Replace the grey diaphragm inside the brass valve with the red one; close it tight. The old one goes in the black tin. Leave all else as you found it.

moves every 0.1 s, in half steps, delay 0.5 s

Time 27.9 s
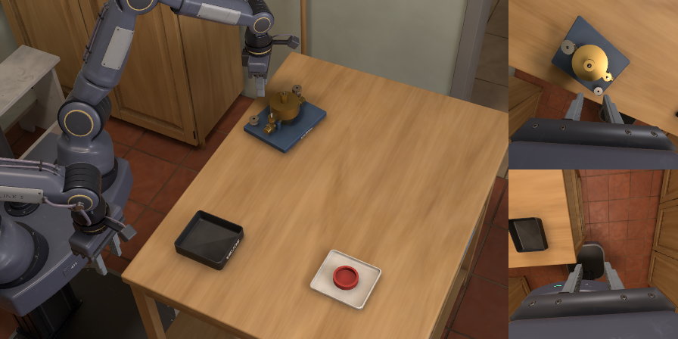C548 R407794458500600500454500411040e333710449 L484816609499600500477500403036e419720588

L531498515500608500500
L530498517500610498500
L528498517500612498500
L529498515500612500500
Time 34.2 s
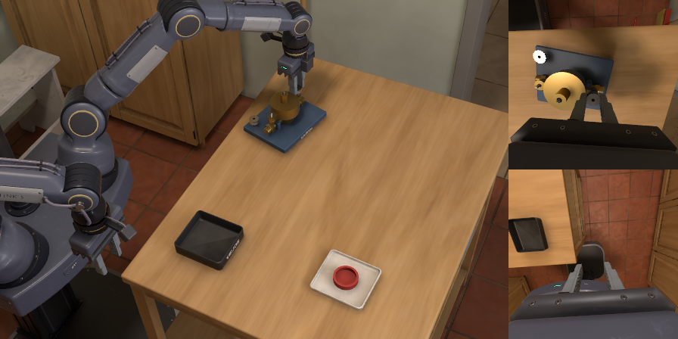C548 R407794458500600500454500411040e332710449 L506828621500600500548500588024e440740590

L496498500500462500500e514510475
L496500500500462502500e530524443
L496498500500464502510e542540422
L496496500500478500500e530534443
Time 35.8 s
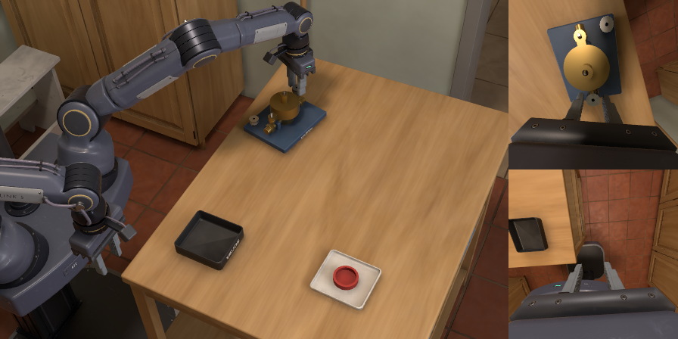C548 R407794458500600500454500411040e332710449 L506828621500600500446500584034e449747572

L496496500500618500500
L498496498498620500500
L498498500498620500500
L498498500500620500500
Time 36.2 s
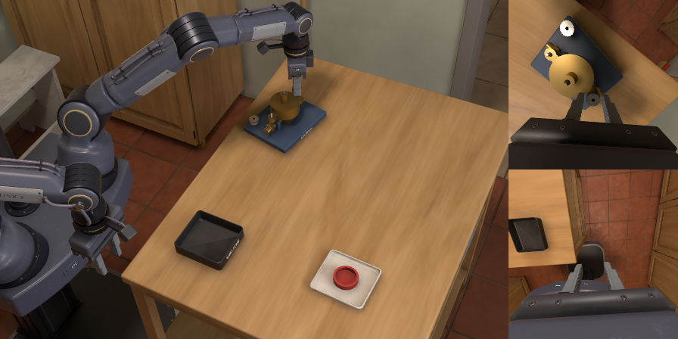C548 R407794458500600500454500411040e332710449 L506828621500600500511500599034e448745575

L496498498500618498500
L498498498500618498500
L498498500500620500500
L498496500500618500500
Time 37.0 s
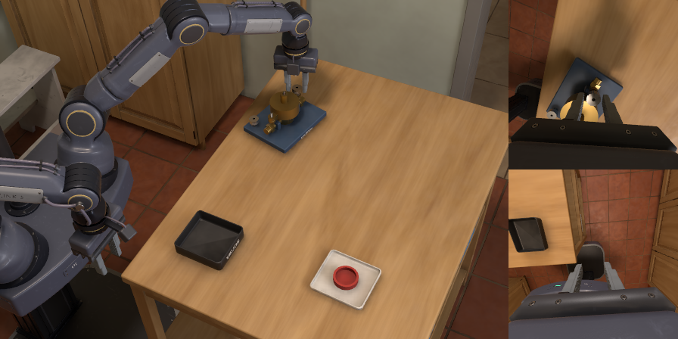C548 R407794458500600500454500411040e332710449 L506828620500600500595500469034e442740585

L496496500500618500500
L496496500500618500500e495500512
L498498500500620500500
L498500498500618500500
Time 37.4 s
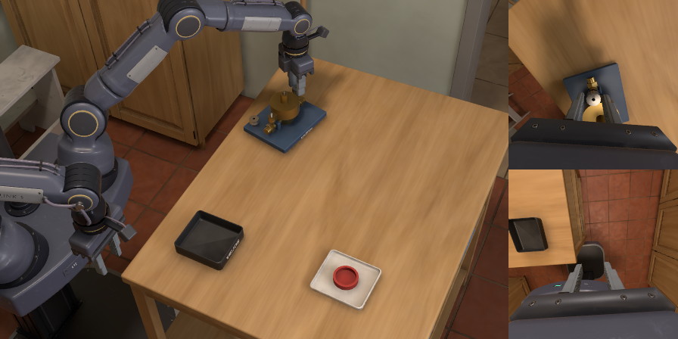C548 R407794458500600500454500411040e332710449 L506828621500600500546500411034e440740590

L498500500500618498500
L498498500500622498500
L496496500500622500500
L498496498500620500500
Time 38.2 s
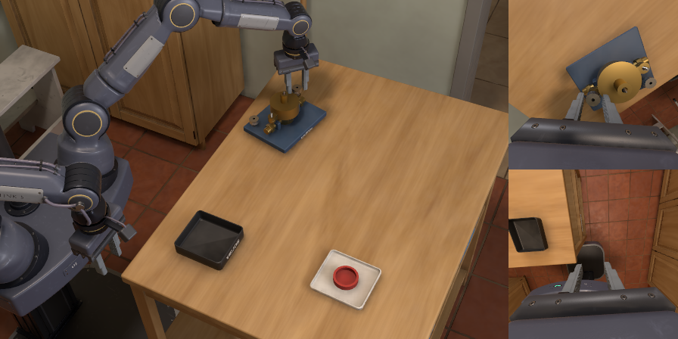C548 R407794458500600500454500411040e332710449 L506828621500600500401500484034e437740598

L498498500500548500500
L496496498500534500500
L496498498500530500500
L496498500500528500500
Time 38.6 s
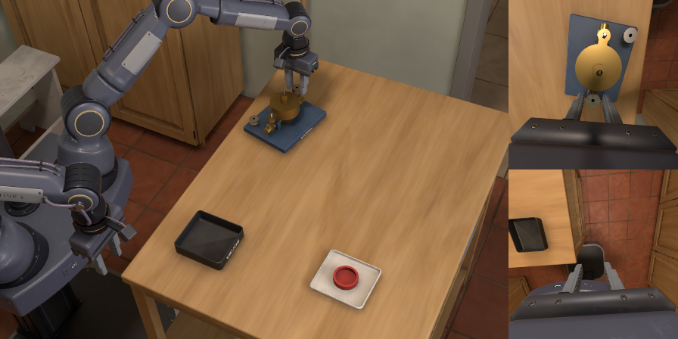C548 R407794458500600500454500411040e332710449 L506828621500600500426500567034e435741602

L498500500500528500500e491512527
L498500498500530500500e482530557
L496498500500528500466e477540566
L498496502500516498500
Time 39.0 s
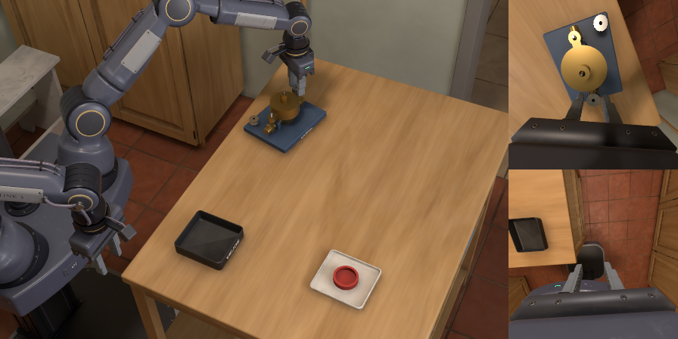C548 R407794458500600500454500411040e332710449 L506828620500600500456500590034e435742604

Le494512516
hold
L498496500
hold
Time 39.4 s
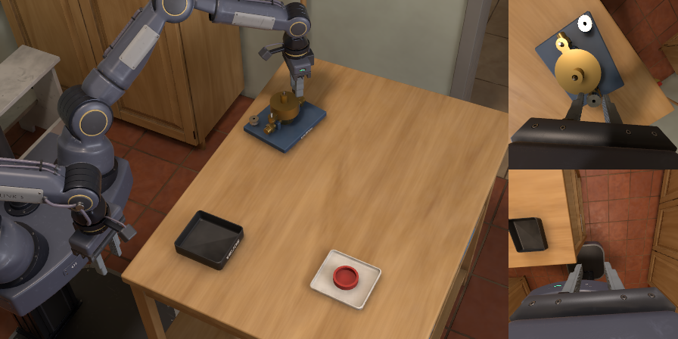C548 R407794458500600500454500411040e333710449 L506828620499600500474500597034e433745610

hold
hold
hold
hold
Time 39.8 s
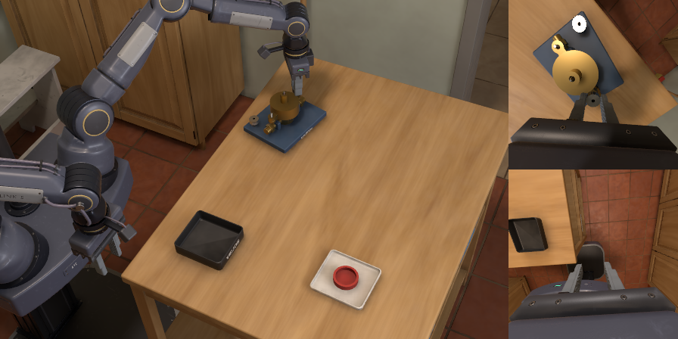C548 R407794458500600500454500411040e332710449 L506828621500600500481500598026e431748616

L498494500
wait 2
L498494500500450500500
L498494500500400500500
L498494500500382500500
L498494500500380500500
L498494500500382500500
L498494502500382500500
L498494502500380500500e505494488
L498494502500380500500
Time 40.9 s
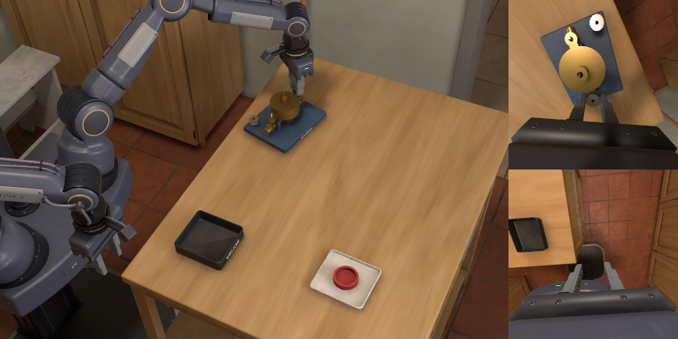C548 R407794458500600500454500411040e332710449 L506828621500600500448500586026e431747614

L498494502500382500500
L496494502500380500500
L496494502500378500500
L496494500500380502500
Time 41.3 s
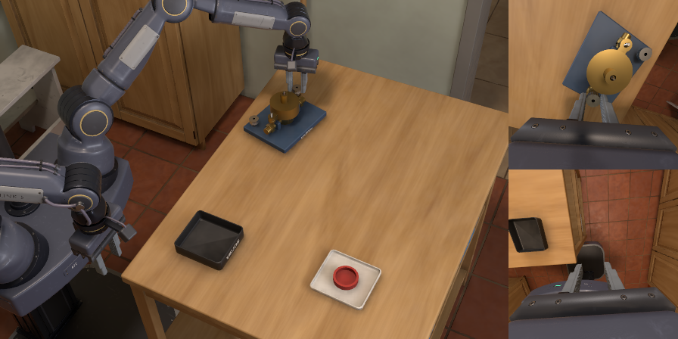C548 R407794458500600500454500411040e332710449 L507828620500600500403500525026e433745610

L496494500500382502500
L496494500500380502500
L496494500500380500500
L496494500500382500500e505496486
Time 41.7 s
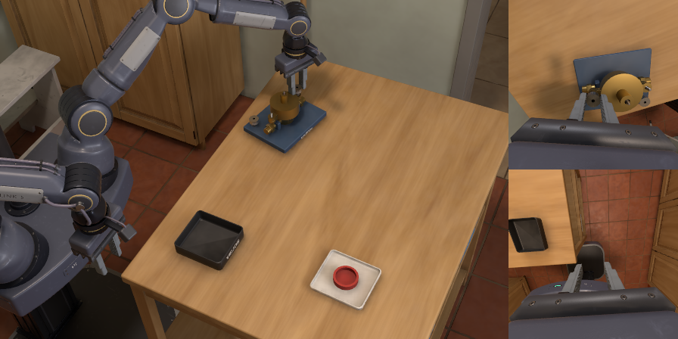C548 R407794458500600500454500411040e332710449 L507828620500600499420500440026e434743607

L496494500500380500500
L496494500500380500500
L496494500500382500500
L496494498500382500500
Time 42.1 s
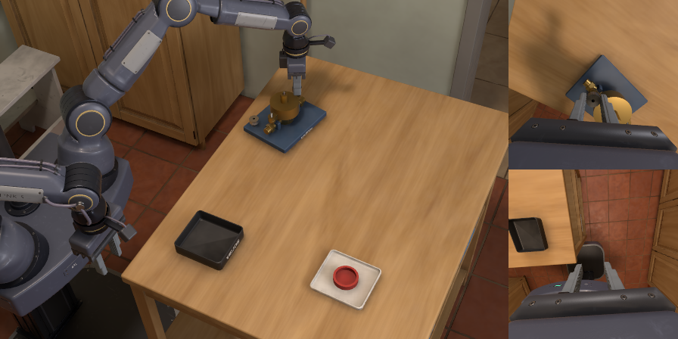C548 R407794458500600500454500411040e332710449 L507828621500600500496500400026e435742603

L496494498500380500500
L496494498500382500500
L498494498500382500500
L498494498498380500500
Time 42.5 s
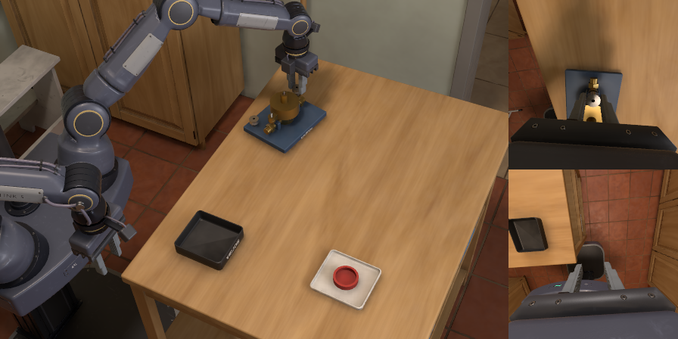C548 R407794458500600500454500411040e332710449 L507828621500600500582500443026e436740599

L498494498500382500500e507502487
L498494500500382500500
L498494500500382500500
L498494500500388500500
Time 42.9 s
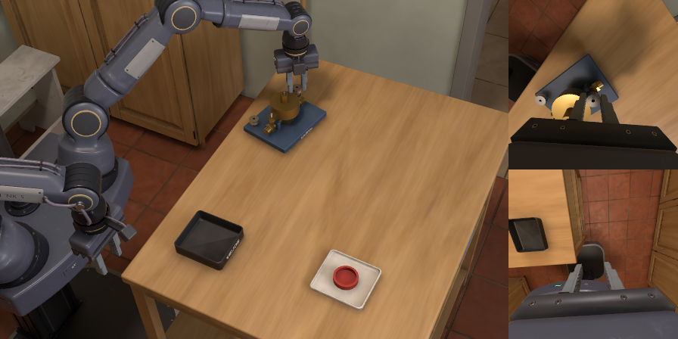C548 R407794458500600500454500411040e332710449 L506828621500600500596500527026e438740595

L498494500500416500500
L498494500500446500500
L498494500500458500500
L498496500500462500500e520510460
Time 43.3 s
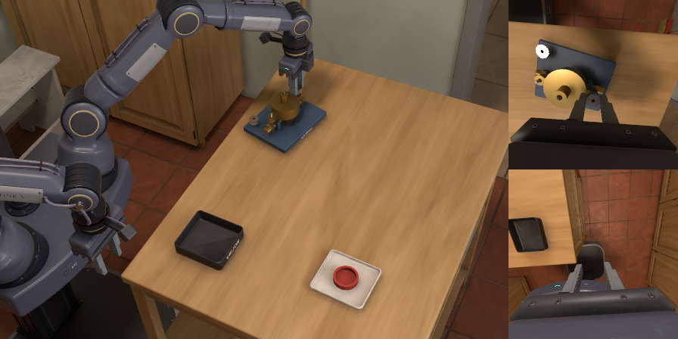C548 R407794458500600500454500411040e332710449 L506828621500600500538500592026e440740591

L496496500500464500500e535524427
L498496500500464500510e542540416
L498494500502474500508e532534441
hold
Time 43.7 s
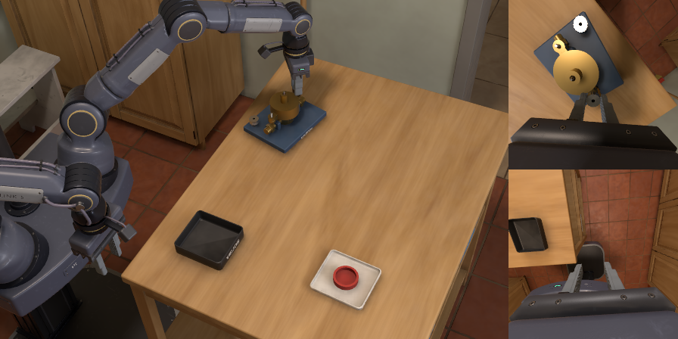C548 R407794458500600500454500411040e332710449 L506828621500600500476500597026e441740587

hold
hold
hold
hold
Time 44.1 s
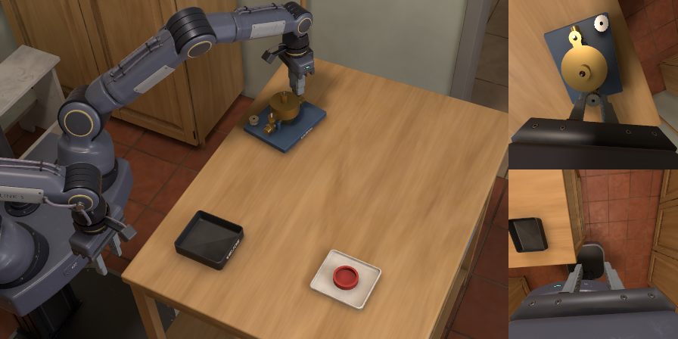C548 R407794458500600500454500411040e332710449 L506828621500600499449500586026e447745575

hold
hold
hold
hold
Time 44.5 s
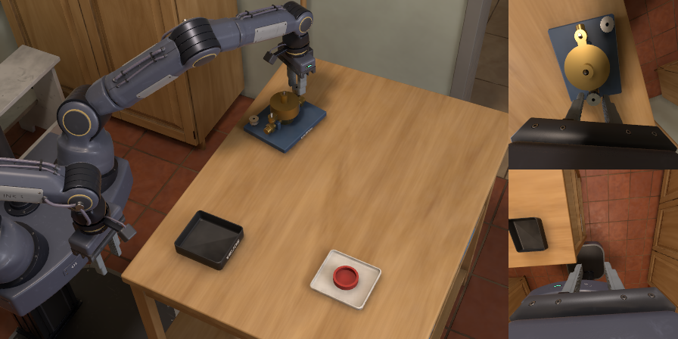C548 R407794458500600500454500411040e332710449 L507827621500600500445500584034e449746572

hold
L496498500
hold
L498498500
hold
L498498500500518500500
L498498500500560500500
L498498500500596498500
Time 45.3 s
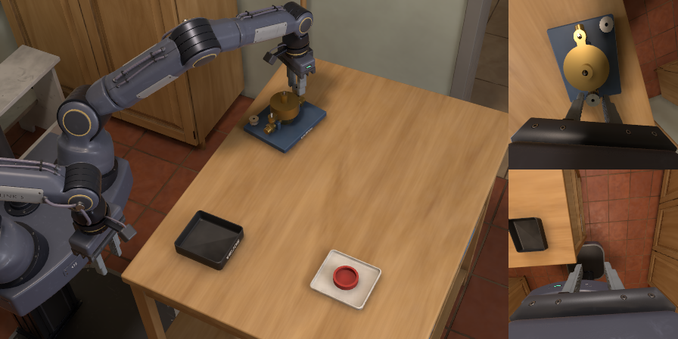C548 R407794458500600500454500411040e332710449 L506828621500600500445499584034e449746572

L496498500500610498500
L496496498500612500500
L498496498500612500500
L498498500500612500500e494496518
L498498500500612500500
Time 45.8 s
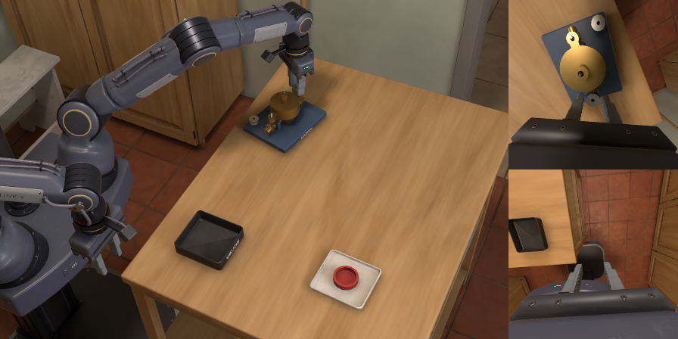C548 R407794458500600500454500411040e332710449 L506828621500600500464499593034e449746573

L498498500500612500500
L498496500500612500500
L498498500500614500500
L498498498500612500500
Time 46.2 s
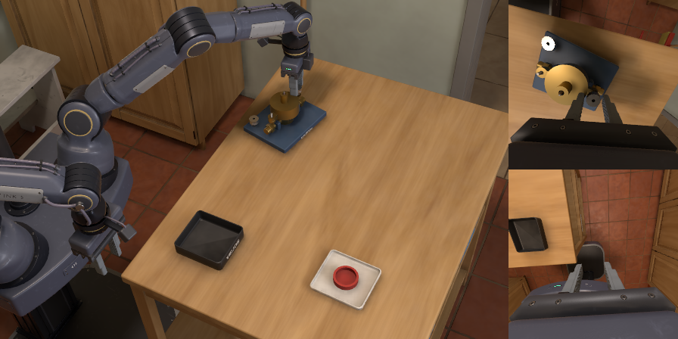C548 R407794458500600500454500411040e332710449 L506828621500600500545500590034e446742578

L496498500500612500500
L496498500500612500500
L498496500500612500500
L498498498500614500500
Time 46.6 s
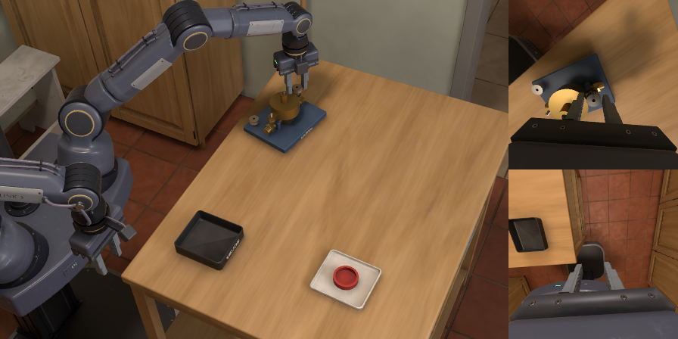C548 R407794458500600500454500411040e332710449 L506828621500600500593500537034e444741582

L496498498500614500500
L496498500500612500500
L498496500500610500500
L498498500500614500500
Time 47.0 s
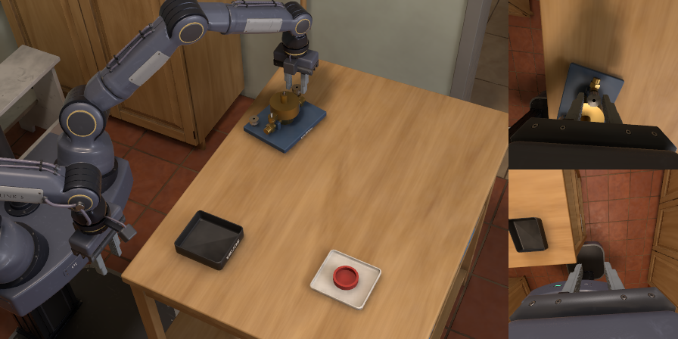C548 R407794458500600500454500411040e332710449 L506828621500600500584500446034e442740587

L496498500500612500500
L496498500500612500500
L498498498500612500500
L498498498500614500500
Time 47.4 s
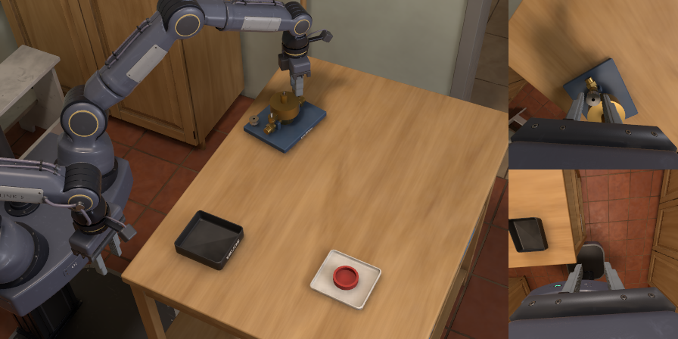C548 R407794458500600500454500411040e332710449 L506828621500600500526500403034e440740591

L498498500500612498500
L498498500500612498500
L498498500500612500500
L498498500500614500500
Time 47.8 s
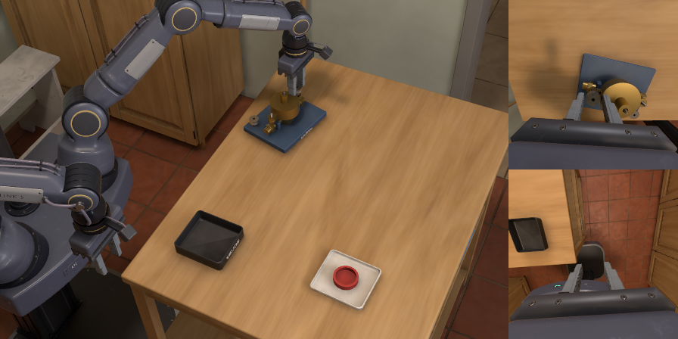C548 R407794458500600500454500411040e332710449 L506828621499600500437500423034e438740595

L496498500500614500500
L496498500500612500500
L498496498500596500466
L498498500500552498500
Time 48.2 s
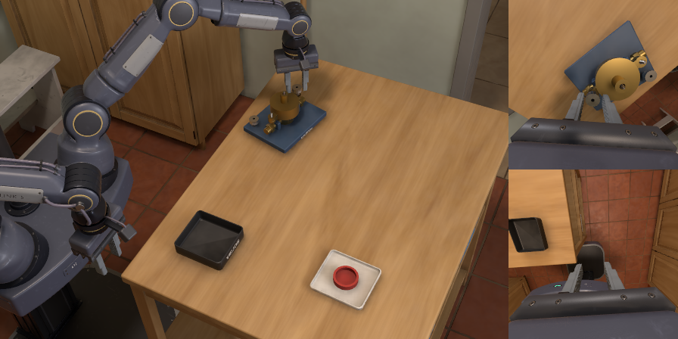C548 R407794458500600500454500411040e332710449 L506828621500600500400500495034e436740600

L498498500
L498496500500502500500
hold
hold
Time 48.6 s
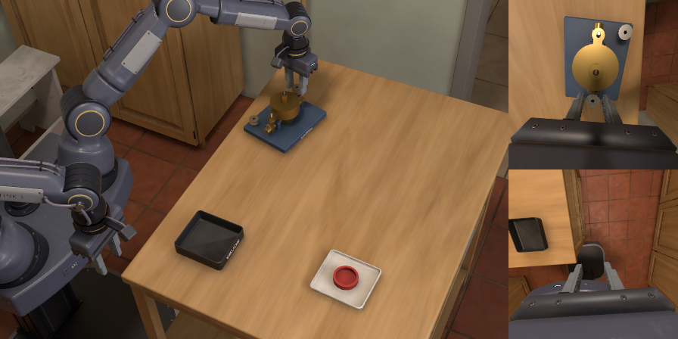C548 R407794458500600500454500411040e332710449 L506828621500600500431500572034e435742603

hold
hold
L496496500500452500500
L496496500500406500500
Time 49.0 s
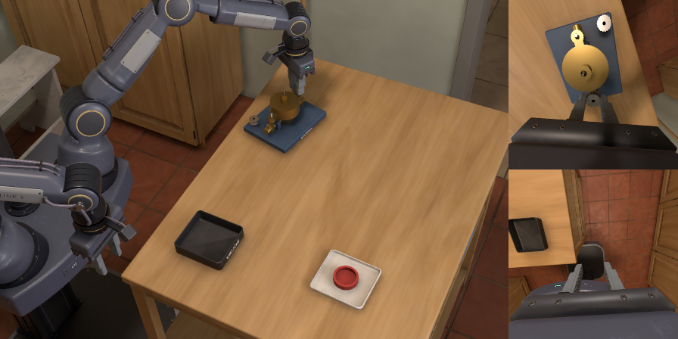C548 R407794458500600500454500411040e332710449 L506828621500600500449500586026e435742604

L496496500500388500500
L496496500500388500500
L496496500500384500500
L496496502500384500500
L496496502500386500500e513496473
L496496502500388502500
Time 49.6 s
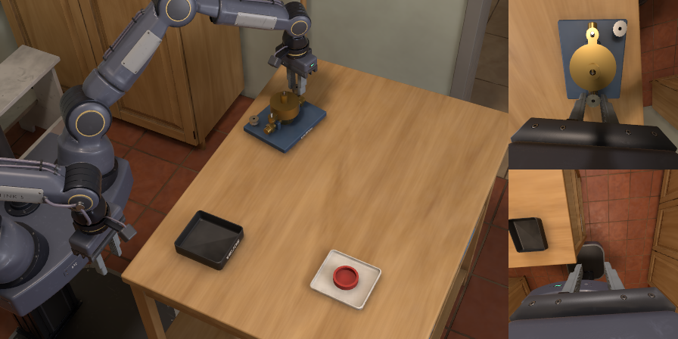C548 R407794458500600500454500411040e332710449 L506828621500600500430500572026e435741603

L496496500500386502500
L496496500500388500500
L494496499500386502500
L494496499500386502500
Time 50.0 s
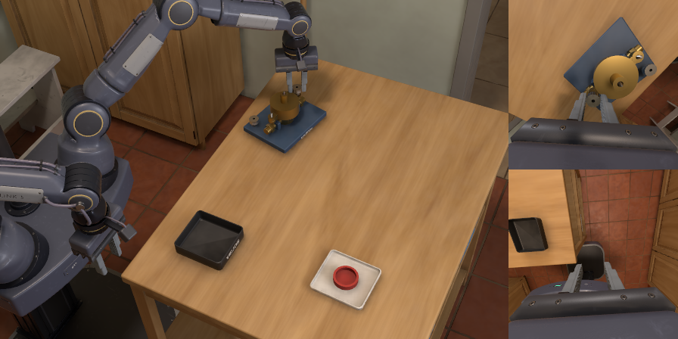C548 R407794458500600500454500411040e332710449 L507828621500600500401500486026e436740599

L494496499500388502500
L494496499500390502500
L494496499500388500500
L494496499500386500500
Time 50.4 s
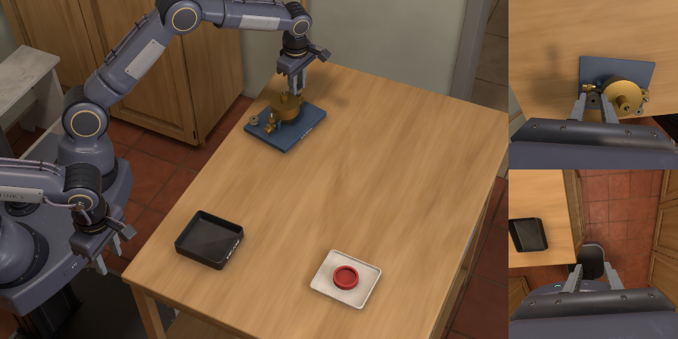C548 R407794458500600500454500411040e332710449 L507828621500600500443500418026e438740594

L494496499498388500500
L494496499498388500500
L496496500498386500500
L496496498498388500500
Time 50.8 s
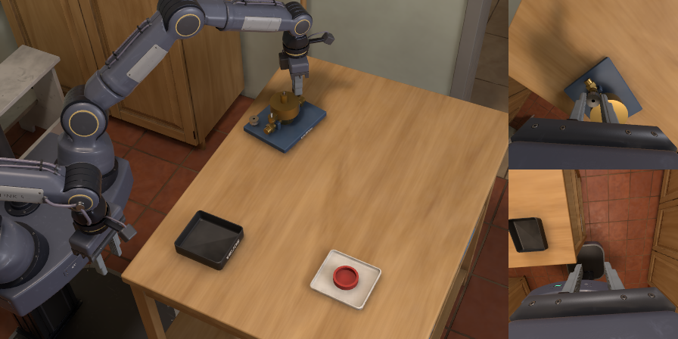C548 R407794458500600500454500411040e332710449 L507828621500600500524500403026e440740590

L496496498500388500500
L496496498500386500500
L496496500500388500500
L496494500500390500500
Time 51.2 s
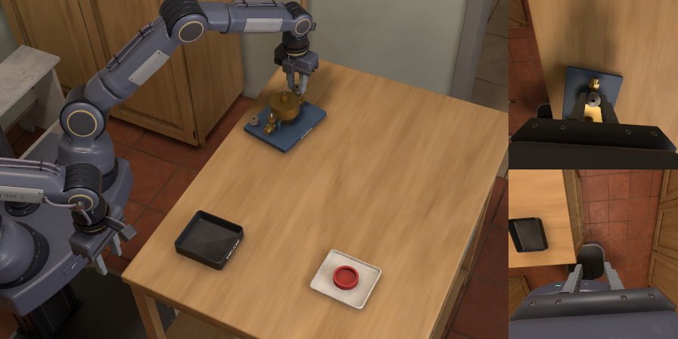C548 R407794458500600500454500411040e332710449 L507828621500600500588500453026e442740586

L496494500500388500500
L496494500500386500500
L496492500500388500500
L496492500500386500500
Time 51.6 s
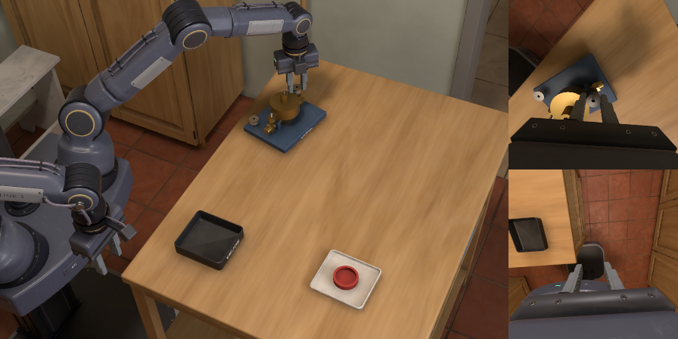C548 R407794458500600500454500411040e332710449 L506828621500600500594500535026e444741581

L496492500500388500500
L496490500500396500500e512516477
L498496500500436500500
L498498500502478500500
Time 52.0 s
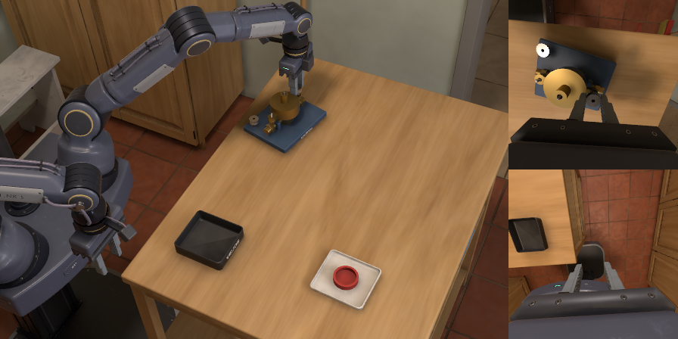C548 R407794458500600500454500411040e332710449 L506828621500600500538500593026e446743577

L498498500500496500500
hold
hold
L496486500
